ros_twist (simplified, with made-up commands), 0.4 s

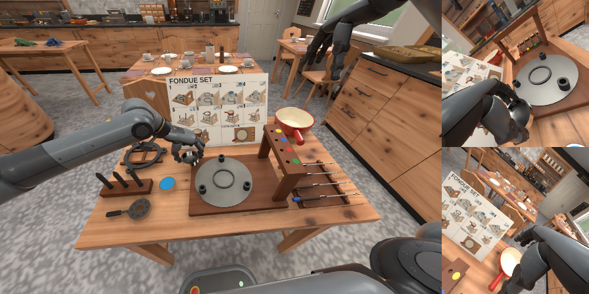R 512 -325 1160, 0 0 -100, 100 0 0, 96, tips 17 -13 122, 29 106 123, 6 107 125, -18 107 121. L 498 57 876, -1 0 -100, -24 97 1, 58, tips 17 -10 124, 27 -85 125, 6 -85 125, -14 -42 57. Base. Camera 130 -11 1286, 70 -9 -71, -13 -99 0

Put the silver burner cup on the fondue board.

right_twist: {linear: {x: 0.000, y: 0.000, z: 0.000}, angular: {x: 0.00, y: 0.00, z: 0.00}}
right_gripper: {position: 0.096}
right_thumb: {thumb_x: 0.000, thumb_y: 0.000, thumb_z: 0.000}
right_index: {index_x: 0.000, index_y: 0.000, index_z: 0.000}
right_middle: {middle_x: 0.000, middle_y: 0.000, middle_z: 0.000}
right_ring: {ring_x: 0.000, ring_y: 0.000, ring_z: 0.000}
left_twist: {linear: {x: -0.129, y: -0.186, z: 0.004}, angular: {x: -0.01, y: -0.01, z: -0.46}}
left_gripper: {position: 0.044}
left_thumb: {thumb_x: 0.000, thumb_y: 0.000, thumb_z: 0.000}
left_index: {index_x: 0.000, index_y: 0.000, index_z: 0.000}
left_middle: {middle_x: 0.000, middle_y: 0.000, middle_z: 0.000}
left_ring: {ring_x: 0.000, ring_y: 0.000, ring_z: 0.000}
cmd_vel: {linear: {x: 0.000, y: 0.000}, angular: {z: 0.000}}
